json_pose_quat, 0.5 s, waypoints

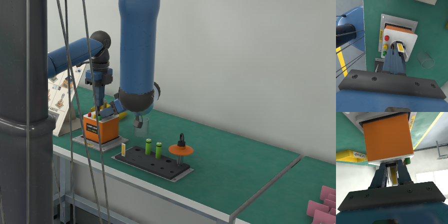R 391 124 121, 3 83 -56, -100 3 0, 30. L 373 151 160, 0 0 -100, 100 -3 0, 2. Base. Camera -966 -957 765, 80 49 -34, 54 -84 7
{"right": {"position": [0.391, 0.124, 0.121], "rotation": [0.336, -0.614, 0.636, 0.325], "gripper": 0.030}, "left": {"position": [0.373, 0.151, 0.160], "rotation": [0.001, -0.718, -0.696, -0.001], "gripper": 0.002}, "base": [0.000, 0.000, 0.000]}

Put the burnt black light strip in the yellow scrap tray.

{"right": {"position": [0.390, 0.124, 0.113], "rotation": [0.329, -0.616, 0.639, 0.322]}, "left": {"position": [0.375, 0.150, 0.172], "rotation": [0.001, -0.718, -0.696, 0.000], "gripper": 0.000}}
